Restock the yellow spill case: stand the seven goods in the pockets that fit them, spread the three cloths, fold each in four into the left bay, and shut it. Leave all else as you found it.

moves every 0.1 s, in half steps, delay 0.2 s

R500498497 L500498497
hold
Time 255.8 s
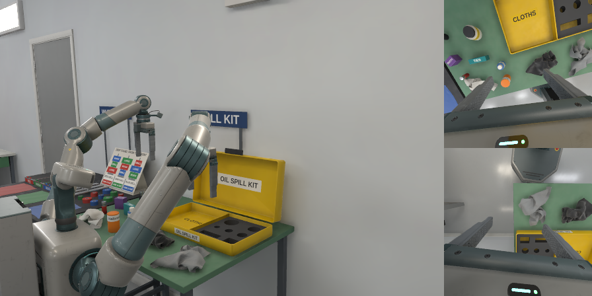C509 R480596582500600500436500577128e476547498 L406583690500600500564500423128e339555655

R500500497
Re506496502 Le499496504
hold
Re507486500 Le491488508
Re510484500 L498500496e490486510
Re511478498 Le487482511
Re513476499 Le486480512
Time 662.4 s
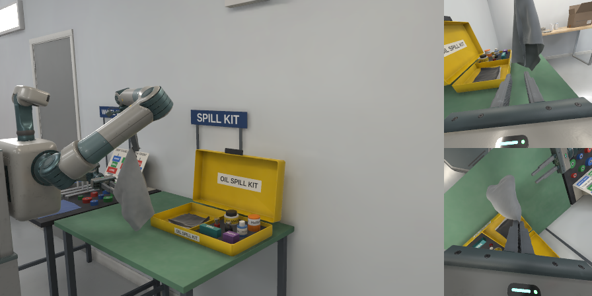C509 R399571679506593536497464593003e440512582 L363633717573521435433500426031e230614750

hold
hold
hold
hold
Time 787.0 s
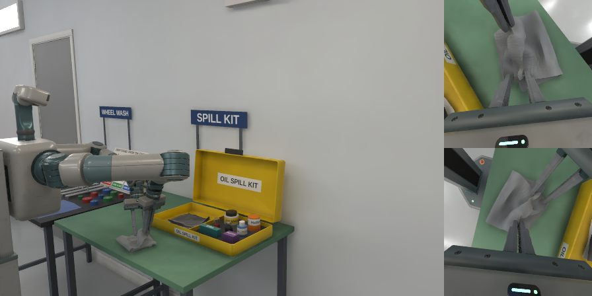C509 R412659644475596510556506583004e458566563 L401672667513590459408496462034e327582742

L497508500501500498494
hold
L497508500500500500494
hold
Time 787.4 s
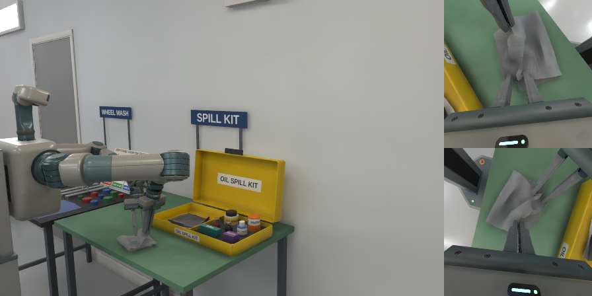C509 R412659644475596510556506583004e458566563 L401672667513590459408496462028e327582741

L497508500500500500493
hold
L497508500501500498492
L497508500503500500492
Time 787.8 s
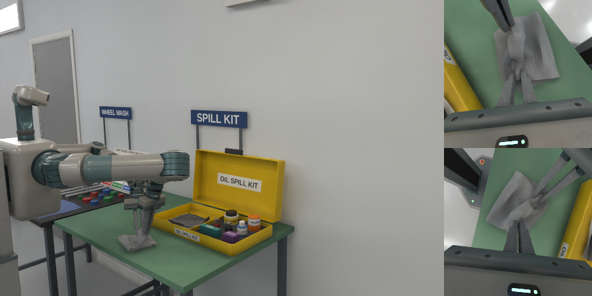C509 R412659644475596510556506583004e458566563 L401672667513590459407496462016e327583742

L497508500503500500494
L497508500503500500494
L496508499500500500495
L496508499500500500495
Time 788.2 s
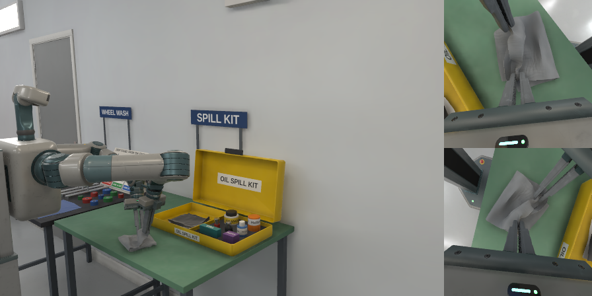C509 R412659644475596510556506583004e458566563 L401672667513590459407496462010e327582742

L496508499500500500495
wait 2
R497496500 L494502498
R497494500 L492492497
R497492500 L488478496
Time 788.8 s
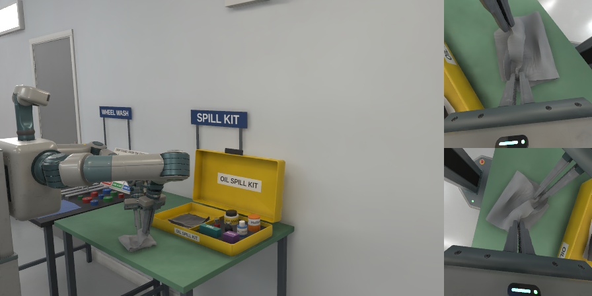C509 R412659644475596510556506583004e458566563 L401672667513590459407497462009e327582742

R497490500 L485464497500498500500e495472506
R497486500 L484454498502494501500
R499486502501502498500 L481454499503490500500
R499484502501504498500 L478456499504484501500
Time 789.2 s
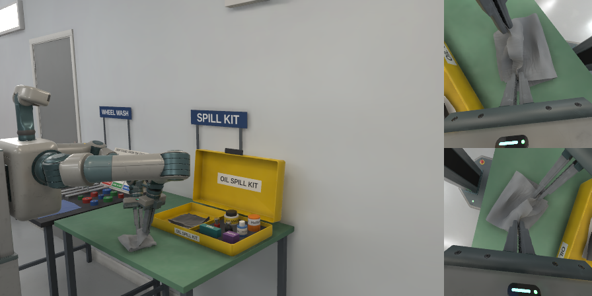C509 R412658644475596510556506583004e458565563 L400670667513590460407497462006e326580742

R499484502504508498500 L477460501506480502500
R499482502504508498500 L476462502505476504500
R499482502504508498500 L475466504506474505500
R499482502502508497500 L473466503508472503500
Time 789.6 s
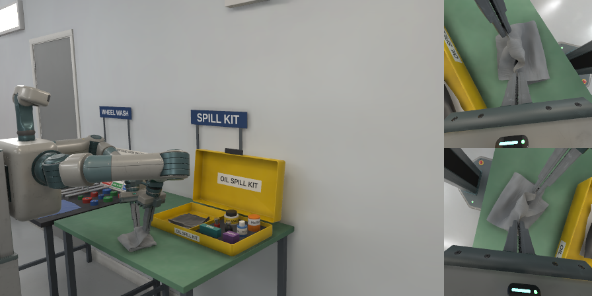C509 R412656644476596511558505582004e458565562 L397663666516591463411497455003e325572744

R499482502502510497500 L473466503508472503500
R500482503502510497500 L473466503508472503500e498450496
R500482503504510498500 L474466505508472503500e499450494
R499482502504508498500 L475468504508474503500
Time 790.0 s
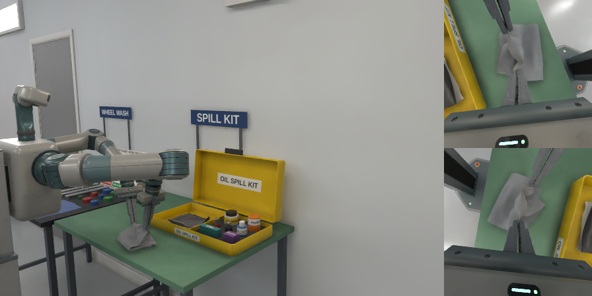C509 R413653645478597514562503579004e457564560 L393657667519593469419498442003e324564744

R499484502504508498500 L476470502506476502500
R497488500 L480476503506482502500
R499490502501504498500 L486482502503486502500
L492490501
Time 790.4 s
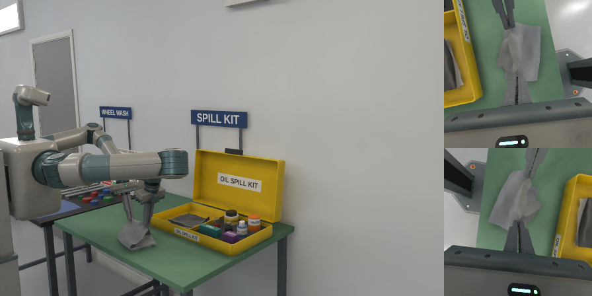C509 R413650645480596517565501576004e457563558 L389652668522595476429499430003e323556744

hold
L496498499
hold
hold
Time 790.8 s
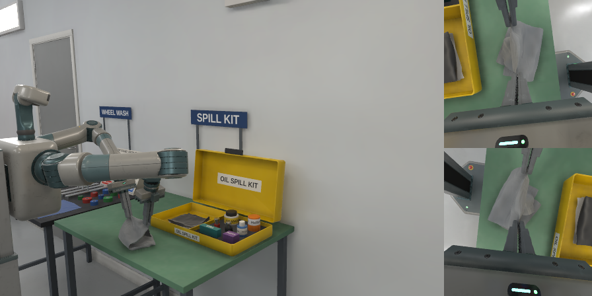C509 R413649645481597517567500575004e457562558 L388650668522595479433499426003e323554743

R497492500500498500500 L497492498501496498500
R499482502500494500500 L496482495501492498500
R502464504500486500500 L494464488500486500500
R505446506500478500500 L492446484500480500500
R508426509500470500500 L491426478500470500500e501440481
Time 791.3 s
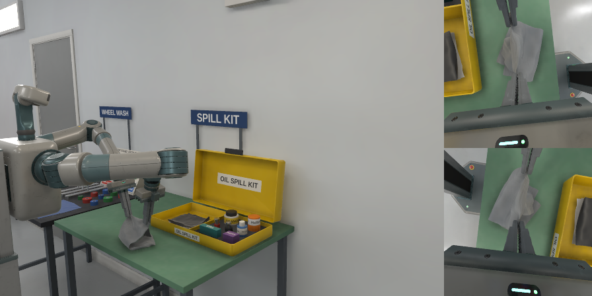C509 R413648645480597517565500576004e457562557 L388648668523595480435500424003e323553743

R510412510498464499500 L490414473500464500500
R512404511498460499500e497456518 L490404470500460500500
R511400513500458500500e496456522 L488402469500460500500
R509404514500458500500e497456525 L490404470500458500500
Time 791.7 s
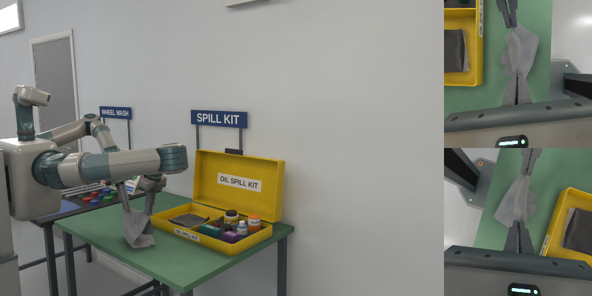C509 R415637647478597513552500586004e456558558 L387637664526595484449500414003e323545741

R508412513500458500500e496462529 L491412468500458500500
R504422515500458500500 L494422468500458500500
R501432516500458500500 L497432468500458500500
R498438516500458500500 L498440466500458500500
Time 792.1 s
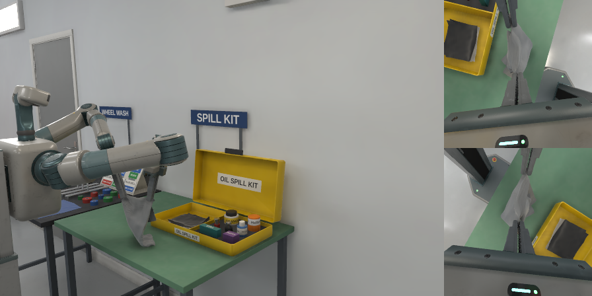C509 R417621649475597508530500595004e456551561 L386622659529595491470500404003e324531735

R498444516500458500500 L498446466500458500500
R497446515500458500500 L498448466500460500500
R497448515500458500500 L498448466500460500500
R495448516500458500500 L498448466500460500500
